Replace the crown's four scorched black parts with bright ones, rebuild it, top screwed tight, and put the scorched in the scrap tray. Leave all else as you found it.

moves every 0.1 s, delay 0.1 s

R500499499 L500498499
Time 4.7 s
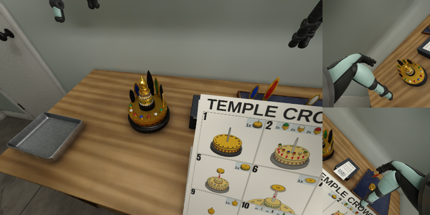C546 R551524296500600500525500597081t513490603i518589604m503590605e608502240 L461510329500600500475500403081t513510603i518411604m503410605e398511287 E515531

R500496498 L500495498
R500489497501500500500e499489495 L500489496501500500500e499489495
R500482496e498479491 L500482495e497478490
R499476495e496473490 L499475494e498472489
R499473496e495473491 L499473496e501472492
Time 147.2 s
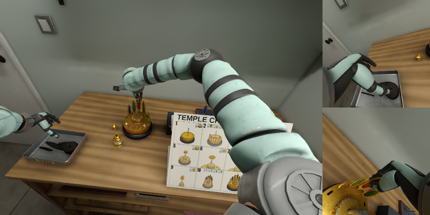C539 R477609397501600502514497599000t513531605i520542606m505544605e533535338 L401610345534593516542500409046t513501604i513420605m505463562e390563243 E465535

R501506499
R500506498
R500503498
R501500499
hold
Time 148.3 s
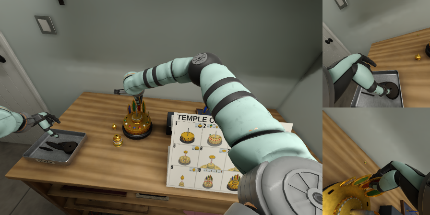C539 R477613397501600502514497599001t513530605i521544606m505545605e533537338 L401610345534593516542500409046t513501604i513420605m505463562e390563243 E465535

R501473499t500498500m500502500
R501463499t500495500i499507500m500506500e501482497
R503459498t500491500i500514500m500510500
R514466500t500493500i499511500m500509500
R529476503499500500500t500497500
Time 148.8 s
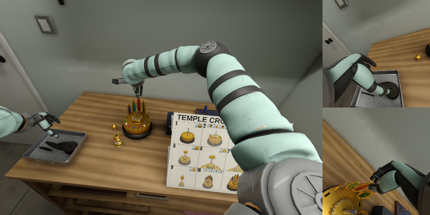C539 R478596397501600503513497599017t513523605i520553606m505553605e538527336 L401610345534593516542500409046t513501604i513420605m505463562e390563243 E465535

R543493507
R552507508499499500500
R556513508
R556514508
R555513508500499500500e534506495
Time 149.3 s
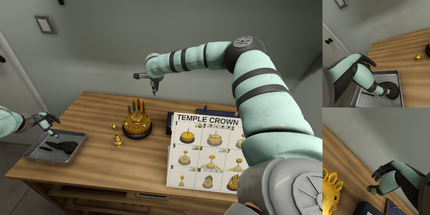C539 R501596401501600502512498599022t513522605i520557606m505556605e556527336 L401610345534593516542500409046t513501604i513420605m505463562e390563243 E465535

R555513507e533507493
R555513507e530507492
R555514508499499500500
R555512508
R555513507
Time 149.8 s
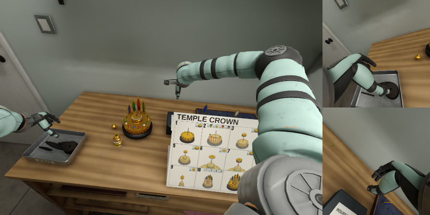C539 R535605406500600501510499599022t513522605i519557606m505556605e578531330 L401609345534593516542500409046t513501604i513420605m505463562e389563243 E465535

R555513507
R554512507500499500500
R553512508
R551511507
R540509505
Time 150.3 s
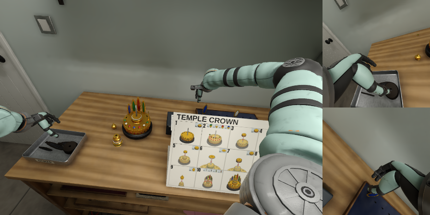C539 R565614411500600500509500600022t513522605i519557606m505556605e587536326 L400609345534593516542500409046t513501604i513420605m505463562e389563243 E465535

R528505503500499500500
R514501501
R504498500501500500500
hold
R499498498
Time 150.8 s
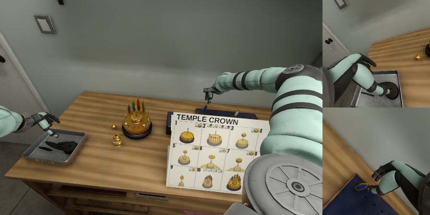C539 R575616413500600500508500600022t513522605i519557606m505556605e588538325 L400609345534593516542500409046t513501604i513420605m505463562e389563243 E465535

hold
R499500498t500501500i500499500m500499500
R499512498e491503506
R499523498
R499527499
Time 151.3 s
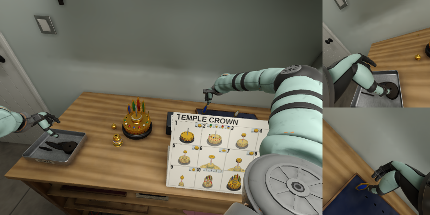C539 R575621413500600500509500600021t513522605i519556606m505556605e586539328 L400609345534593516542500409046t513501604i513420605m505463562e389563243 E465535

R500526498
R500514498
R500502498500500500500
hold
hold
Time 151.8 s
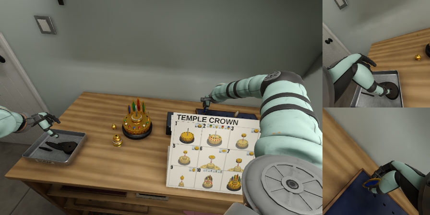C539 R575630413500600500509500600020t513523605i519556606m505555605e584544329 L400610345534593516542500409046t513501604i513420605m505463562e389563242 E465535

R499498498
hold
Rt500506500i501493500m500495500
hold
Rt500506500i500492500m500494500
Rt500506499i500492499m500494499
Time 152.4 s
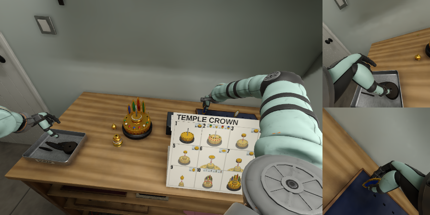C539 R575630413500600500509500600013t513526605i520552606m505552606e584544329 L400610345534593516542500409046t513501604i513420605m505463562e389563243 E465535

Rt500506499i500492499m500494499
Rt500505500m500495500
Rt500499500i499498499m500496500
Rt500503499i499498499m500500499
Rt501509496i498496498m500498498
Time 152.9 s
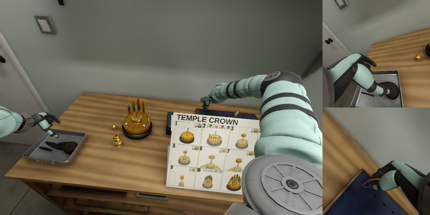C539 R575630413500600500509500600002t513531605i521544606m505545606e584544329 L400610345534593516542500409046t513501604i513420605m505463562e389563243 E465535

Rt502514495i498494498m500497498
R500490498m500496498
R500477498t501511496
R489468495500503500500i499493497m499495497
R470466490500508500500
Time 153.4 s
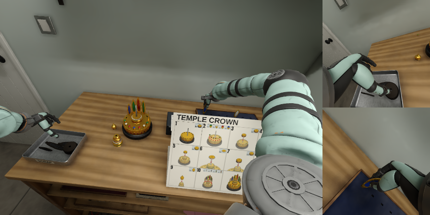C539 R575626413500600500509500600000t513533604i520544606m506546605e585541328 L400610345534593516542500409046t513501604i513420605m505463562e389563242 E465535

R456469486501513500500
R448473485502516499500
R444477485502517499500
R443478484501517500500e470488513
R443478483501517499500e462488515
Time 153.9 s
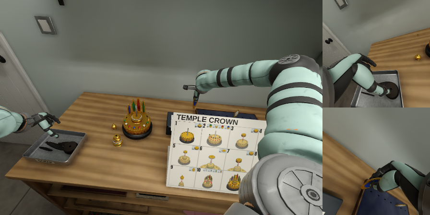C539 R549610406501600503535497593000t512532604i521543605m505546604e578531330 L400610345534593516542500409046t513501604i513420605m505463562e389563243 E465535

R443478483501517499500e457488514
R443479483500517499500e451489513
R443478483500517499500e446490511
R443478483501517499500e443491507
R443478483501517498500e438493503
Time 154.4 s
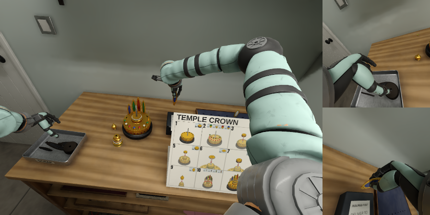C539 R521600399502600504561495579000t512532604i521543605m505546604e559525335 L401610345534593516542500409046t513501604i513420605m505463562e389563243 E465535

R443480483501517498500e435496498
R443485483501517499500
R454500486500513499500
R473522492500507499500
R490533496
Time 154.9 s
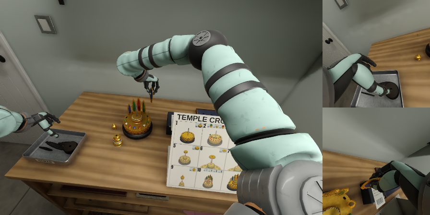C539 R491594391507600504582492556000t512532604i521543605m505546604e524527334 L401610345534593516542500409046t513501604i513420605m505463562e390563243 E465535

R499529498
R502524499
R502521499
R501514498
R500505498
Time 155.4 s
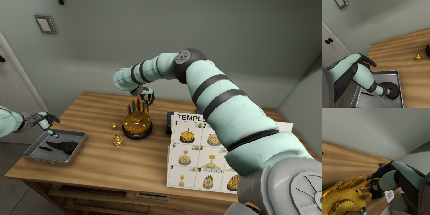C539 R489610390507600504583492555000t512532604i521543605m505546604e521536335 L401609345534593516542500409046t513501604i513420605m505463562e390563242 E465535

hold
R501498499
hold
R501498499500501500500
R501499499500502501500
R500501497500505502500
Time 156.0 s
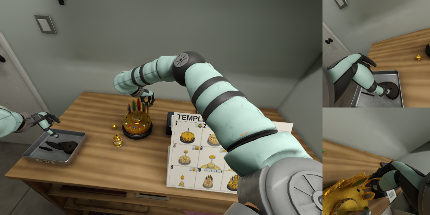C539 R489611390507600504583492555000t512532604i521543605m505546604e521536335 L401609345534593516542500409046t513501604i513420605m505463562e390563243 E465535

R499503497500509503500
R499504497500508503500
R500505498500504501500
R500506498501502500500
R500507498
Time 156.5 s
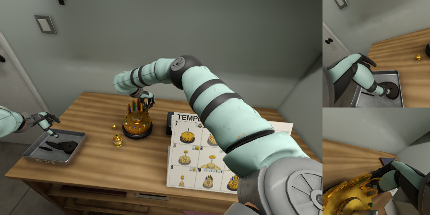C539 R489613390503600503589495545000t512532604i521543605m505546604e519539335 L401609345534593516542500409046t513501604i513420605m505463562e390563243 E465535

R501507499
R501509499
R501508499t503511496m500496499
hold
hold
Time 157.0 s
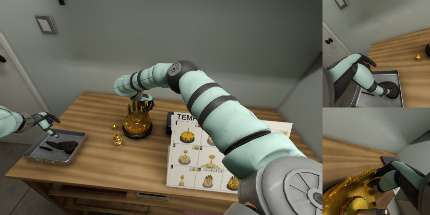C539 R488617390503600504589495544000t512533604i521543605m505546604e518542335 L401609345534593516542500409046t513501604i513420605m505463562e390563243 E465535

hold
R502495498
R502491499
R503490501500500498500
R504490501499500496500
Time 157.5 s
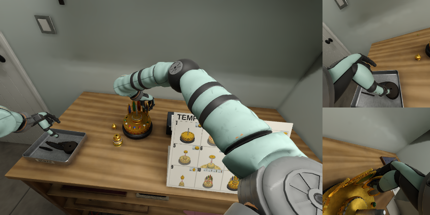C539 R489615390504600504589495544000t512533604i521543605m505546605e519540335 L401609345534593516542500409046t513501604i513420605m505463562e390563243 E465535

hold
R501497499
hold
Rm500494497
R501499498501499500500
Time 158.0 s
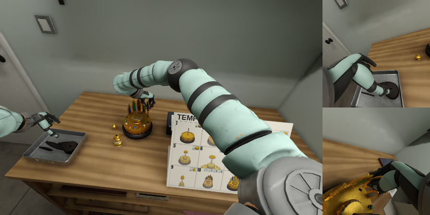C539 R490614390507600503589492545000t512533604i521543605m505546605e518540334 L401609345534593516542500409046t513501604i513420605m505463562e390563243 E465535

R500502497501498501500
R499504496501496501500
R499506497
R500506498501499501500
R500506498
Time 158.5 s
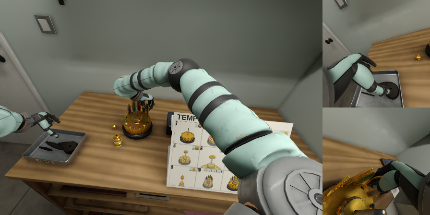C539 R489617390506600505587493548000t512533604i521543605m506546605e519541335 L401609345534593516542500409046t513501604i513420605m505463562e390563243 E465535

R501506498
R501506499
R501506499
hold
R500500498
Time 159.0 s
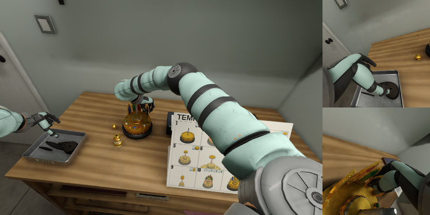C539 R489621390505600505587493548000t512533604i521543605m506546605e518543335 L401609345534593516542500409046t513501604i513420605m505463562e390563243 E465535

Rt504510497i497493498m499494497
hold
Rt503508497i498495498m499496497
R501499499t501503499i500498499m500499499
Rt499500500i501501500m500501501
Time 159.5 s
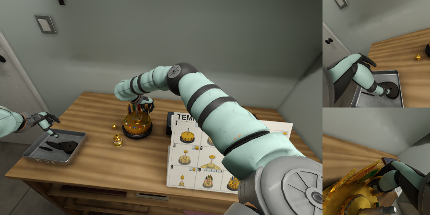C539 R489621390505600505587493548000t513532604i520543606m505546604e518543335 L401609345534593516542500409046t513501604i513420605m505463562e390563243 E465535

R501498499t500499500i501501500m501501501
R501495499t500498500i500502500m500502500
R501484499t500498499i500503499m500502499
R501472499t500494500i500507500m500506500
R501461498t500493500i500510500m500507500
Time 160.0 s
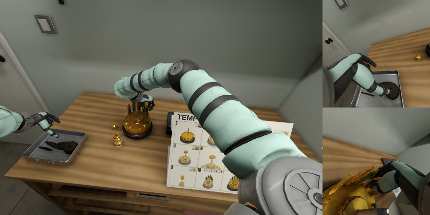C539 R489614390505600506587493548007t512529604i521547605m506549605e520539335 L401609345534593516542500409046t513501604i513420605m505463562e390563242 E465535

R501455497m500506500
R501460498i499505500
R501469499
R500482499
Rt500500501
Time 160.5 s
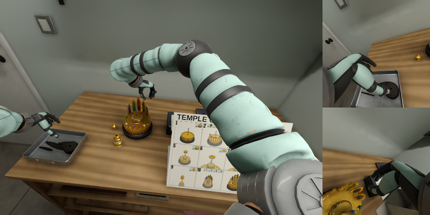C539 R489597390505600506587493548019t512523604i520556605m506555605e523529334 L401609345534593516542500409046t513501604i513420605m505463562e390563243 E465535

hold
hold
hold
R497494502500491500500t500499500i500501500m499501501 L498492488500499501500
R492488506499480500500e505495500 L494485476499499503500
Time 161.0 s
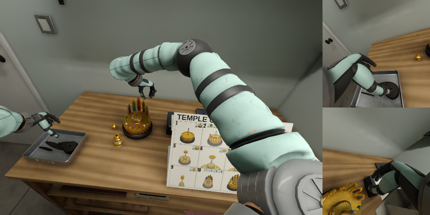C539 R488596390505600505586493550020t512523605i520556605m506555605e523528333 L401609344534593516542500409046t513501604i513420605m505463562e390563242 E465535

R487483510499469501500m500501500 L491479465498500504500
R484479513499461501500 L489474456497500505500
R482478515498457501500 L488472452497500505500
R481477516498455501500 L487471452497501505500
R481477517499454501500 L487471452496501505500
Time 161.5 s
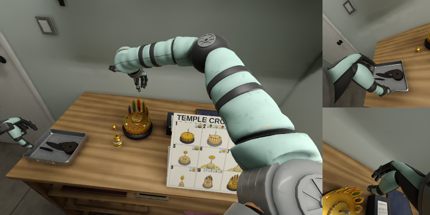C539 R479587397502600503536496593022t512522605i520557605m506556605e532526335 L394597324525596513543502410046t513501604i513420605m505463562e379554226 E465535

R481477518499454501500 L487471452496500505500
R481477517498455501500 L487471451496500505500
R483478516499458501500 L487471451496500505500
R487482512500467501500 L487471451496500505500
R491488508500478501500 L487470451496501505500
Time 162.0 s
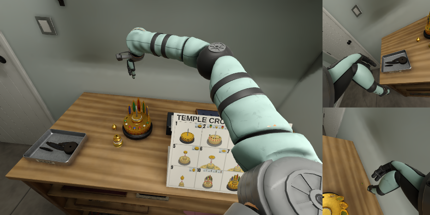C539 R469576407501600500456500590022t512522605i520557605m506556605e537531338 L386583297514599508543501410046t513501604i513420605m505463562e374542202 E465535

R496494503500489501500 L487470451496501505500
R500498500 L488471452496500505500
L488471453496500505500
R501499499500500500500 L489473455496500505500
L491478464497500504500
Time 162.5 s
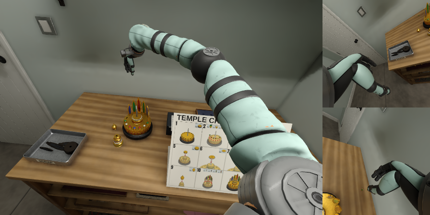C539 R467574409500600500443500582022t512522605i520557605m506556605e533534338 L378566269503600502542501409046t513501604i513420605m505463562e381529173 E465535

L494484475498500503500
L497491487
hold
hold
hold
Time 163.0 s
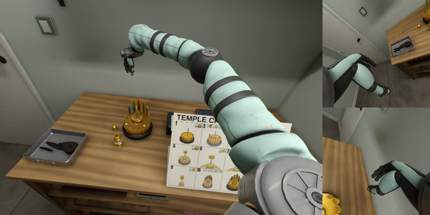C539 R467574409500600500443500582022t512522605i520557605m506556605e533535338 L376562263500600500542500409046t513501604i513420605m505463562e384527167 E465535

hold
hold
R502497498 L502498499
L502498500
R502498499
L502499500
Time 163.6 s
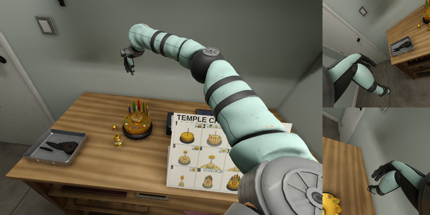C539 R467574409500600500443500582022t512522605i520557605m506556605e534534338 L376562263500600500542500409046t513501604i513420605m505463562e384527167 E465535

hold
hold
B500499497
B501497486
R502499499 B501494472
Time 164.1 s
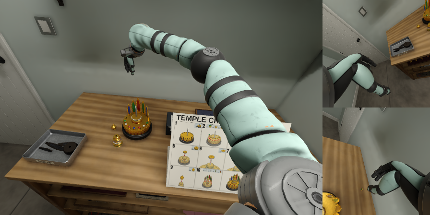C539 R467574409500600500443500582022t512522605i520557605m506556605e533534339 L377563263500600500542500409046t513501604i513420605m505463562e385527167 E465535

B502491459
B503489448
B503487438
B502485432
B503484429
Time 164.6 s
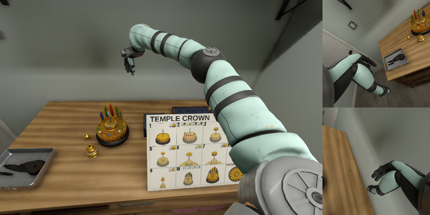C539 R467574409500600500443500582022t512522605i520557605m506556605e530534338 L377563263500600500542500409046t513501604i513420605m505463562e385527164 E465535

B503484429
B503485432
B502487439
B502489448
B502491459
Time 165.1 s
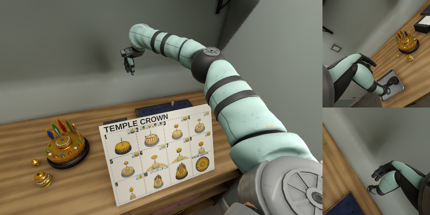C539 R467574408500600500443500582022t512522605i520557605m506556605e534534338 L376562262500600500542500409046t513501604i513420605m505463562e384527167 E465535

B501494473
B501497487
B503495489
B509486476
B514477461
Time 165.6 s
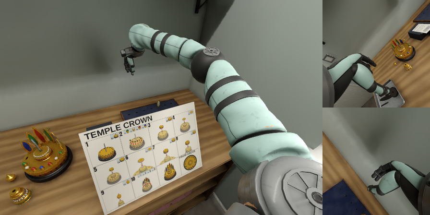C539 R467573409500600500443500582022t512522605i520557605m506556605e533534339 L377563263500600501542500409046t513501604i513420605m505463562e385527167 E465535

B517473453
B516474454
B512480465
B506490482
hold
